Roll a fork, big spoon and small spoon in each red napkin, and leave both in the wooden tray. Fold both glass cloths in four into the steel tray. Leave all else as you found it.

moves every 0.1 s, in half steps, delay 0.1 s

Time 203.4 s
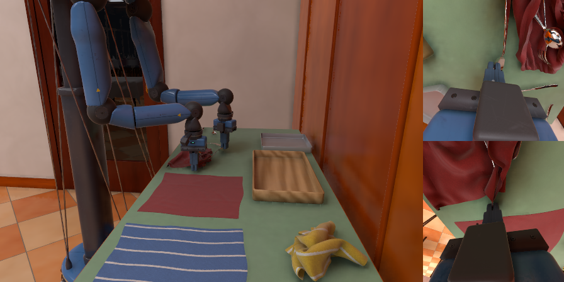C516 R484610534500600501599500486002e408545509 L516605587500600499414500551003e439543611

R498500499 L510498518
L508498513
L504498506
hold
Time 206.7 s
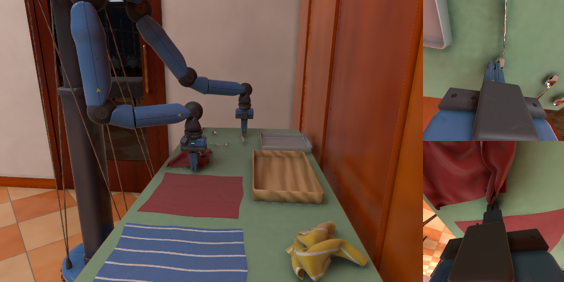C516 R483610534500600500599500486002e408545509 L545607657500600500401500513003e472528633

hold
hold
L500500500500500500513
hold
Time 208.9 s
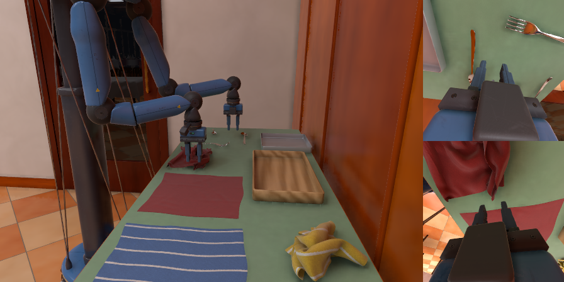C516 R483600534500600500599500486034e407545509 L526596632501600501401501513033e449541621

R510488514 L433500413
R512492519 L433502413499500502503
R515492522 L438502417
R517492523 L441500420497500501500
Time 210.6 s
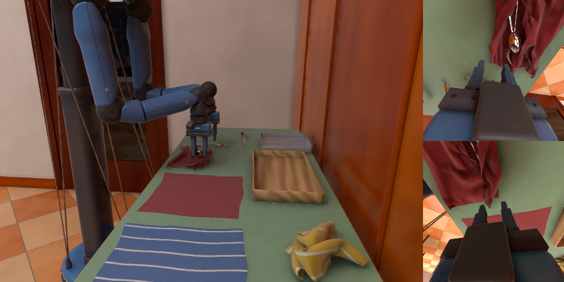C516 R487599539500600500599500487034e411545511 L498600594500600500401500513040e421545616

R483538477 L500542500
R489546488 L502538501500500500496
R495544496 L502530501
R496536499 L500522500
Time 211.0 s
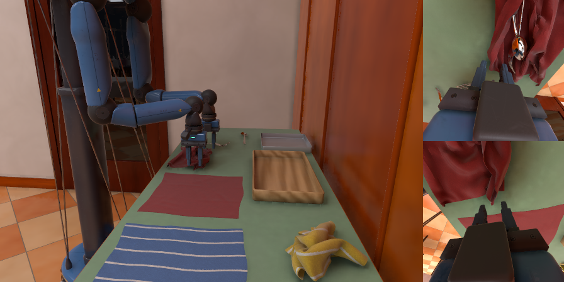C516 R484608535500600500599500486034e408545509 L498609594500600500401500513032e421545616

R498518499 L500510500
R498504499
hold
R500500500500500500495 L500500500500500500495
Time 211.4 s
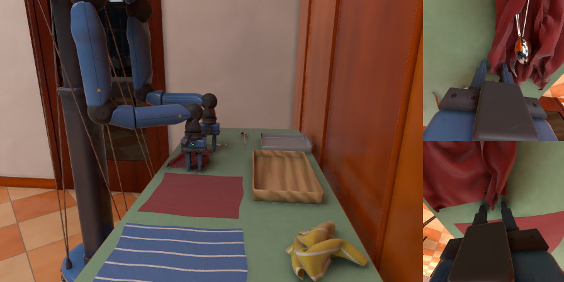C516 R483611535500600500599500486034e408545509 L498611594500600500401500513032e422545616

hold
hold
hold
R500498500500500500495 L500498500500500500497
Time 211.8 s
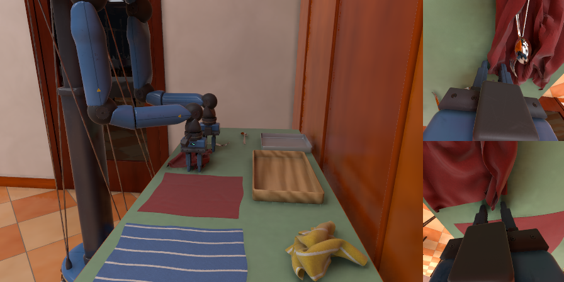C516 R483612535500600500599500486029e408545509 L498611594500600500401500513027e422545616

R500498500500500500496
R500500500 L500500500500500500497
hold
R500500500500500500495 L500500500500500500495
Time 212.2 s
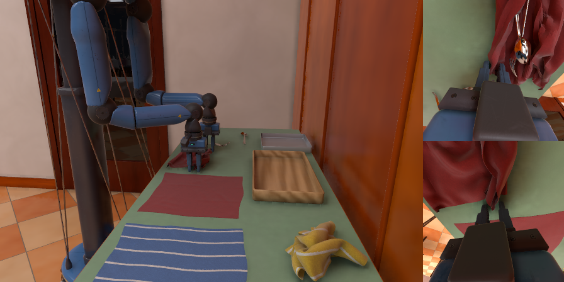C516 R483611535500600500599500486025e408545509 L498611594500600500401500513021e422545616

hold
R498500499500500500497 L500500500500500500497
hold
R500500500500500500495 L500498500498500499496
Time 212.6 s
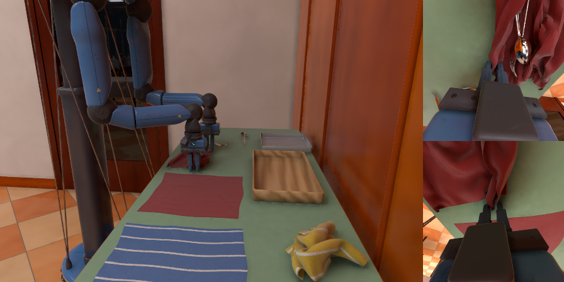C516 R483612534500600500599500486017e408545509 L498611594500600500401499513014e422545616

hold
R500498500500500500497 L499500502500500500497
hold
L498500499
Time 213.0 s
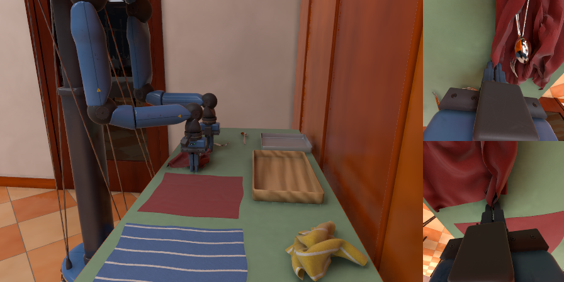C516 R483611534500600500599500486008e408545509 L498611594500600500401500513007e421545616

hold
R500500500500500500497 L500500500500500500497
L500500500500500500505
R500500500500500500497 L500500500500500500505
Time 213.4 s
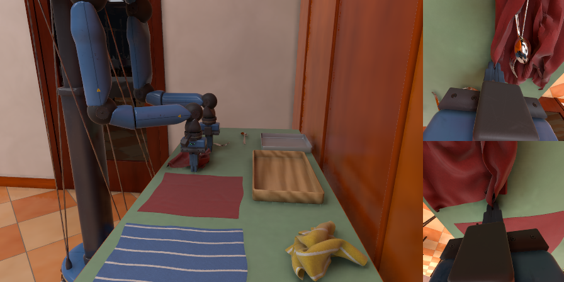C516 R483611534500600500599500486002e408545509 L498611594500600500401500513003e421545616

hold
hold
R500500500500500500505
hold
hold
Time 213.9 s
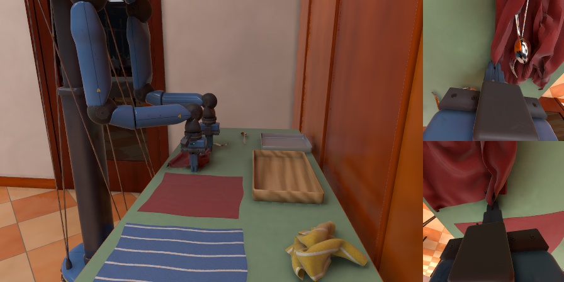C516 R483611534500600500599500487002e408545509 L498611594500600500401500513003e421545616

hold
hold
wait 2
R500496500 L502498501
R504482499 L506484502
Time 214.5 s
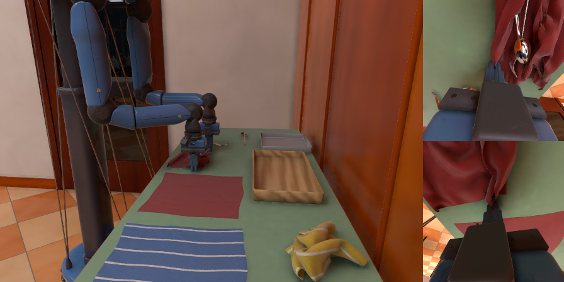C516 R483611534500600500599500487002e408545509 L498611594500600500401500513003e421545616

R508466501 L511466504
R515454501 L515454505
R517448500 L519450507
R519456500 L523456508
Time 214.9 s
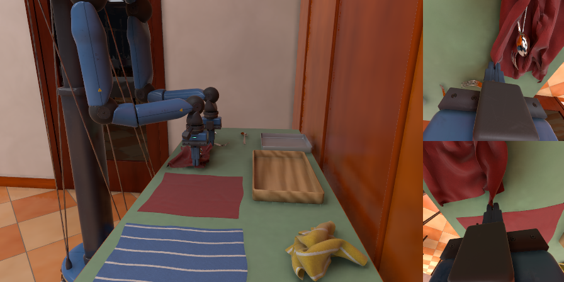C516 R486602534500600500599500487002e410545510 L501602595500600499401500513003e424545616

R523468500 L525468509
R528484499 L530484506
R532496499 L536498506
R539502497 L545502505
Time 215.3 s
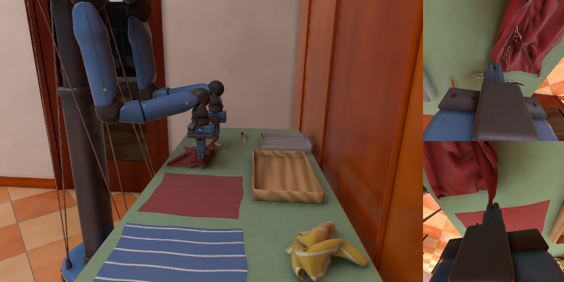C516 R491598534500600500599500487002e414544511 L506597597500600500401500513003e428545615

R547502498 L549502505
R552502497 L554502504
R554502498 L556504505
R552504497 L554504504
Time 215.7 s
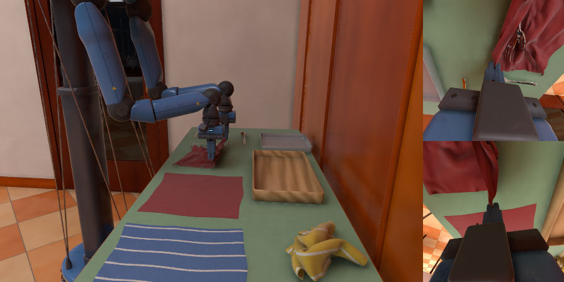C516 R503598534499600500599501487002e426543514 L519598598499600500401499513003e441543612

R549506494 L552504503
R542506494 L548504502501500498500
R537506496 L540506501
R530512498 L534512499
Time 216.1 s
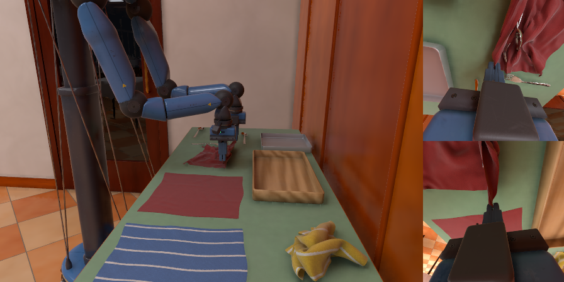C516 R513600533500600500599500487002e435540515 L530600599500600500401500513003e451540611

R527518497 L530518500
R523524495 L527524501
R520528497 L523528500
R515526499 L520526498
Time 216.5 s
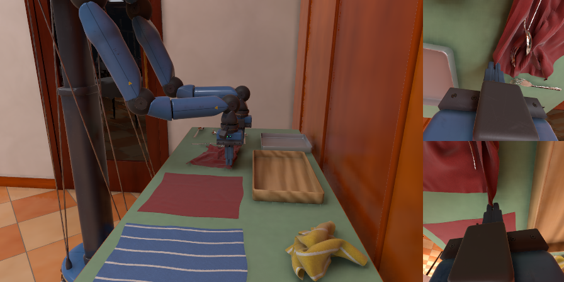C516 R518605532500600500599501487002e440538516 L536604598500600500401500513003e456538611

R511520500 L515520499
L506510500
hold
R498500499
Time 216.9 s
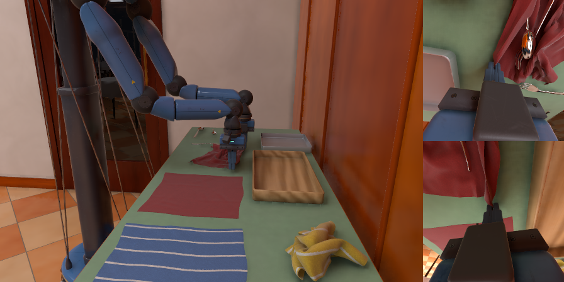C516 R520608532500600500599500487002e443537516 L538608598500600500401500513003e460536610

hold
hold
hold
R500506500 L500506500
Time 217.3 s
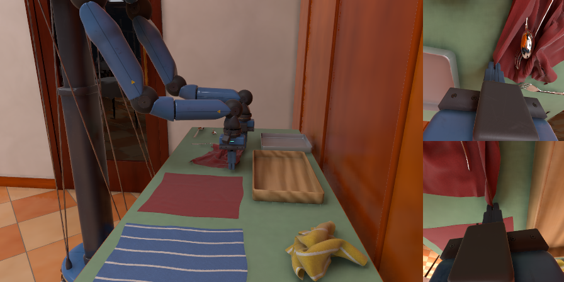C516 R520608532500600500599500487002e443537516 L538608598500600500401500513003e460536610

R500510500500500500515 L500510500500500500514
R500506500
hold
L500500500
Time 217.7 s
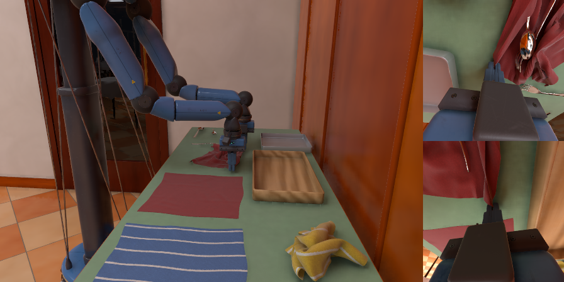C516 R520610532500600500599500487002e443537516 L538610598500600500401500513003e461536610

hold
hold
R500500500500500500517 L500498500500500500517
hold
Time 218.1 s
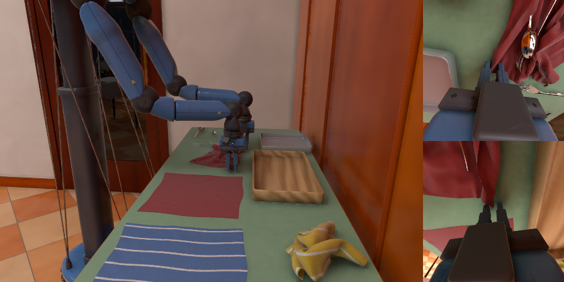C516 R520610532500600500599500487024e443537516 L538610598500600500401500513023e461536610

hold
L500500500
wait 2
R500496500 L500496500
R500478500 L500478500
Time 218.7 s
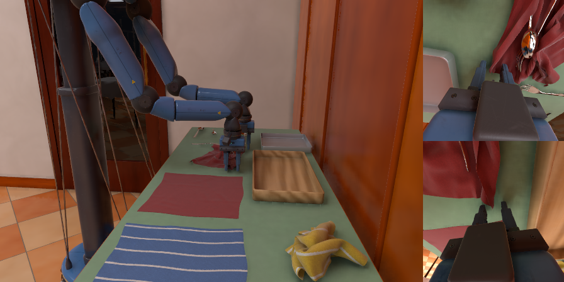C516 R520610532500600500599500487034e443537516 L538610598500600500401500513034e461536610

R498458499 L500460500
R497446501 L498446499
R499444504500500500504 L496442501500500500512
R499458515 L491456501
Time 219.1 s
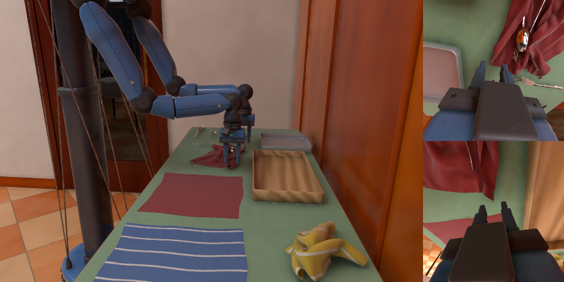C516 R520600532500600500599500487034e442538516 L538600598501600500401501513034e459537610

R500476530500500500508 L485470501499500502523
R501484551 L477478500
R502486568500500500504 L468480500500500500519
R501488577 L462484499
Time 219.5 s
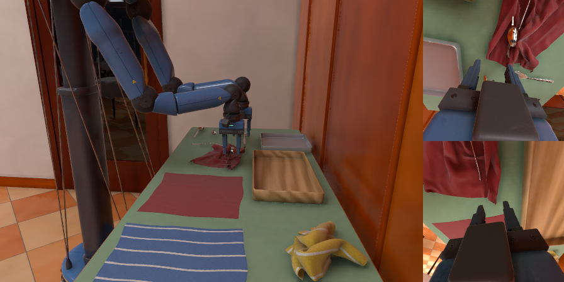C516 R520594543500600500599500487046e444536520 L533593598500600500401500513068e454539611

R500490578500500500504 L462486499500500500512
R500492566 L469488498
R500494549 L475492498
R500496525 L488496498
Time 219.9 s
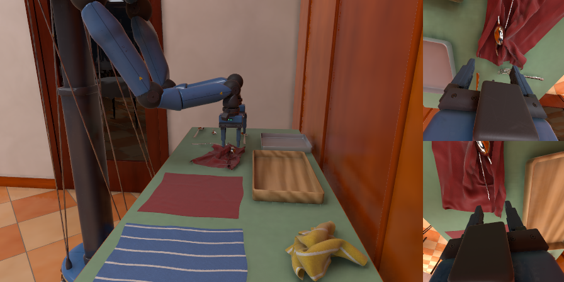C516 R520593557500600500599500486050e447534526 L526590598501600500401501513080e448541612

hold
R500500500 L500498500
R500500500
R500502500500500500490 L499502502500500500486
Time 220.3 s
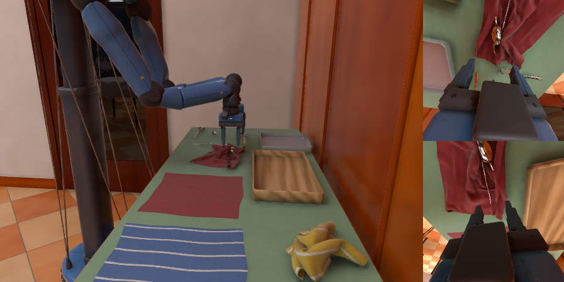C516 R520593558500600500599500486050e447534526 L526590598500600500401500513080e447541612

R496510499 L495512507
R492522497500502500480 L493524514500500500473
R491532497 L493534521
R488536498500504500470 L490538522500500500471
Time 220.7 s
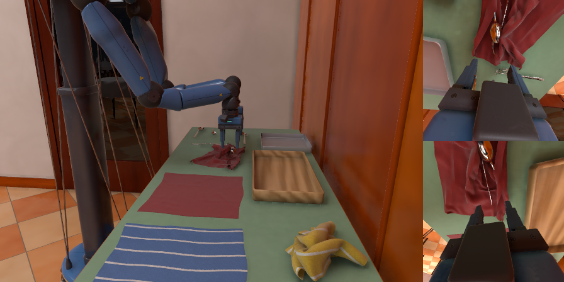C516 R520596558500600500599500486046e446534526 L525594600500600500401500513062e446542612

R490536499 L491540520
R492534497500502500500 L495538515
R496530499 L497536508
R498528499 L499536502
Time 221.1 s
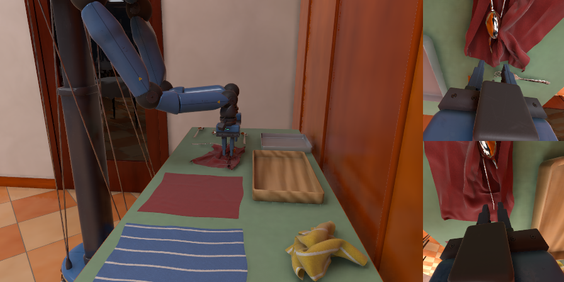C516 R518605557500600500599500484020e445535526 L523604604500600499401500513040e444542613

R500524500 L500534500
R500522500 L500530500
R500516500 L500524500
R500510500 L500516500
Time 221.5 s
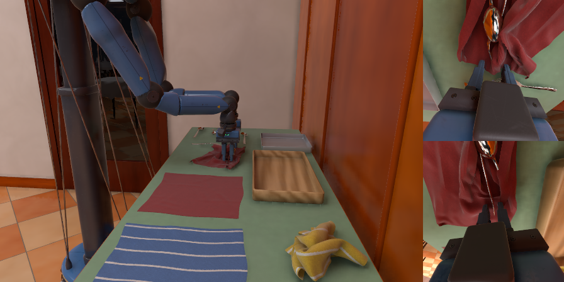C516 R518610557500600500599500484020e446534526 L523610604500600500401500513040e444542613

R500504500
hold
L498502499500500500490
hold
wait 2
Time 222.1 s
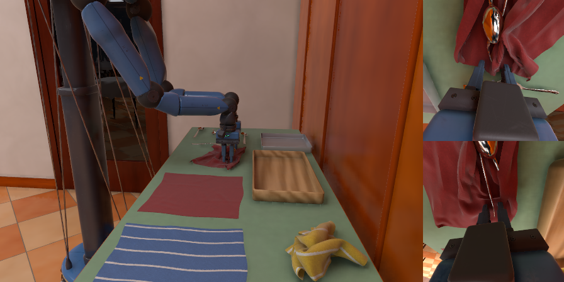C516 R518610557500600500599500484020e446534526 L523611604500600500401500513040e445542613

hold
hold
hold
L500500500
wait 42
L500500500500500500490
hold
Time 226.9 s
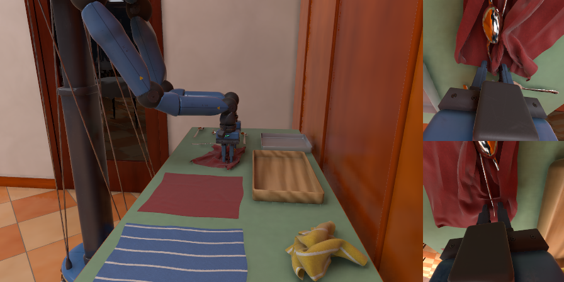C516 R518610557500600500599500484020e446534526 L523611604500600500401500513030e445542613

hold
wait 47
R500500500500500500490 L500500500500500500490
hold
hold
